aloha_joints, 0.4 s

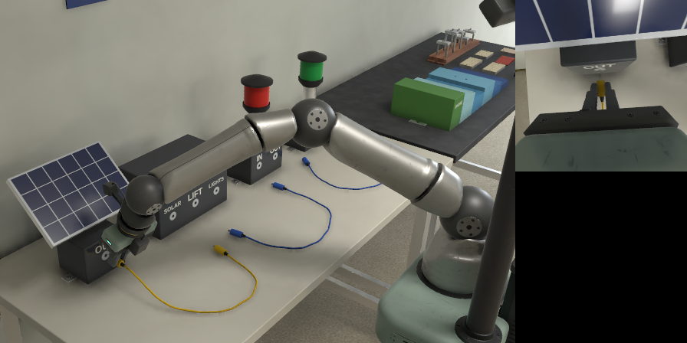R joints -24 58 40 64 -65 59 76, 625 452 61, 46 -1 -89, -2 -100 0, 13. Torso joints 456. Camera -276 1196 900, 51 -71 -48, -80 -60 3
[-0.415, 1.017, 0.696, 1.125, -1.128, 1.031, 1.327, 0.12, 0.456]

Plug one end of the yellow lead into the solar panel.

[-0.417, 1.043, 0.684, 1.074, -1.138, 1.016, 1.294, 0.00, 0.456]
